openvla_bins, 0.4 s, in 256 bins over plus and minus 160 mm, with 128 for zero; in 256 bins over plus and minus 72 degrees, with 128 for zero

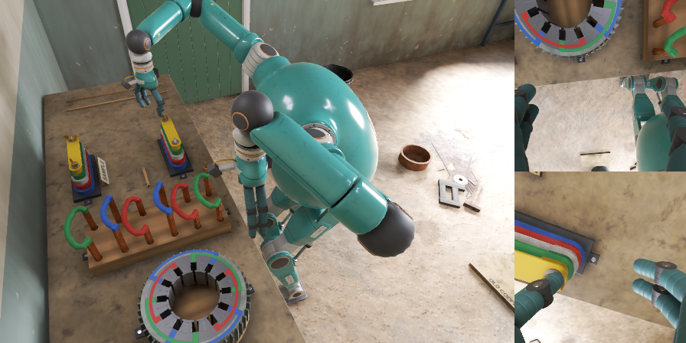R -366 -221 1218, -3 72 69, -74 -49 47, 70, tips 0 -46 142, 12 41 143, -12 41 143. L -16 67 752, -3 71 70, -25 -68 69, 126, tips 0 75 145, 12 -74 147, -12 -74 147. Base. Camera 846, 3 -71 -70

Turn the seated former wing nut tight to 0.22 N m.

148 129 128 129 117 117 130 128 129 128 128 128 128 128 128 128 128 128 128 128 128 128 255 128 128 128 128 128 128 128 128 128 128 128 128
